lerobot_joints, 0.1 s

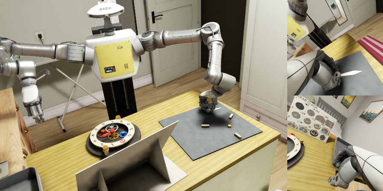R joints 107 107 -106 115 -92 50 -149, 522 -417 209, 0 0 -100, 100 0 0, 38, tips 14 23 134, 26 78 135, 7 78 136, -11 43 71. L joints 80 73 -95 91 129 -89 -129, 521 425 23, 0 0 -100, 90 43 0, 17, tips 16 -33 134, 26 -66 135, 7 -66 135, -11 -44 69. Torso joints 676. Base. Camera 1544 -125 762, -86 17 -48, 25 96 -11
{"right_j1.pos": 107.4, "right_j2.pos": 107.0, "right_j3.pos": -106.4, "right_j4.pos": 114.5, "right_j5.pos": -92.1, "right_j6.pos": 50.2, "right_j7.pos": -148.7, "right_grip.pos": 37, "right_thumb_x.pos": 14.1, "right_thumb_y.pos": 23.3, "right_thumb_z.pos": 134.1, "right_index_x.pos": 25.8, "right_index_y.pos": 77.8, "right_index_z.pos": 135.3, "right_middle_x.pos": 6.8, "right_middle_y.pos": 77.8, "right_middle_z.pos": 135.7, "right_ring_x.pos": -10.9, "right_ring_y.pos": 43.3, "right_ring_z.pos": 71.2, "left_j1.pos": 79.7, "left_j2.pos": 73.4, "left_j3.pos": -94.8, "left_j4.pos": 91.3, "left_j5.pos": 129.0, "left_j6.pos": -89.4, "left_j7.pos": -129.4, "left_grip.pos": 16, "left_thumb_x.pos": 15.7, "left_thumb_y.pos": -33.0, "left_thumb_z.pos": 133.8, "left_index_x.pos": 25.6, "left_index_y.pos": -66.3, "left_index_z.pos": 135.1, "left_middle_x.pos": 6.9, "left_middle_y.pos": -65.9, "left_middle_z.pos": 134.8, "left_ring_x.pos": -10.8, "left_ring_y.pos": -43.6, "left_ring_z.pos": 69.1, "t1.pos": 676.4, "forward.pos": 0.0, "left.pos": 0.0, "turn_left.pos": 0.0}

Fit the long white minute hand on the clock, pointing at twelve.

{"right_j1.pos": 107.4, "right_j2.pos": 107.0, "right_j3.pos": -106.3, "right_j4.pos": 114.6, "right_j5.pos": -92.1, "right_j6.pos": 50.3, "right_j7.pos": -148.7, "right_grip.pos": 37, "right_thumb_x.pos": 14.3, "right_thumb_y.pos": 23.3, "right_thumb_z.pos": 134.1, "right_index_x.pos": 25.8, "right_index_y.pos": 78.1, "right_index_z.pos": 135.3, "right_middle_x.pos": 6.8, "right_middle_y.pos": 78.6, "right_middle_z.pos": 135.6, "right_ring_x.pos": -10.8, "right_ring_y.pos": 43.3, "right_ring_z.pos": 70.5, "left_j1.pos": 79.8, "left_j2.pos": 73.6, "left_j3.pos": -94.7, "left_j4.pos": 91.5, "left_j5.pos": 129.1, "left_j6.pos": -89.6, "left_j7.pos": -129.2, "left_grip.pos": 2, "left_thumb_x.pos": 16.3, "left_thumb_y.pos": -44.3, "left_thumb_z.pos": 130.9, "left_index_x.pos": 24.7, "left_index_y.pos": -61.0, "left_index_z.pos": 133.4, "left_middle_x.pos": 6.8, "left_middle_y.pos": -61.1, "left_middle_z.pos": 132.9, "left_ring_x.pos": -10.9, "left_ring_y.pos": -43.6, "left_ring_z.pos": 66.1, "t1.pos": 676.3, "forward.pos": -0.1, "left.pos": -0.1, "turn_left.pos": 0.0}
